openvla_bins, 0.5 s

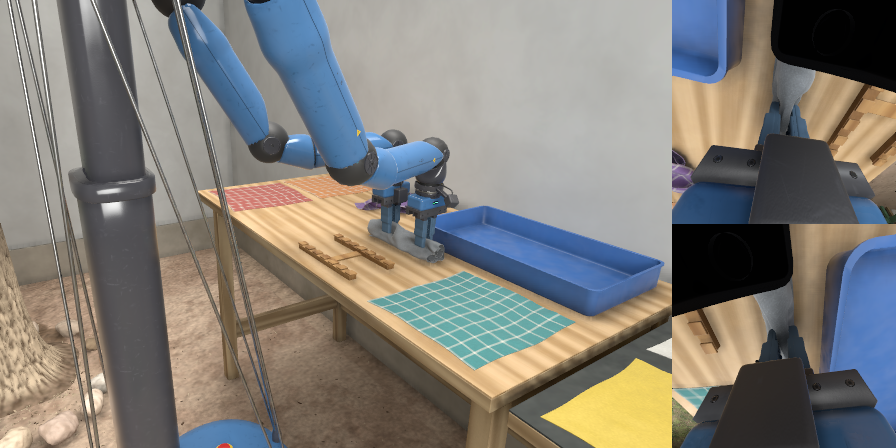R 220 42 1237, -3 94 35, 79 -19 58, 15. L 146 8 1328, 0 95 31, -80 19 -58, 15. Base. Camera 478, 1 -95 -32

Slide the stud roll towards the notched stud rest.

124 131 127 128 128 128 14 125 131 127 128 128 128 14 128 128 128
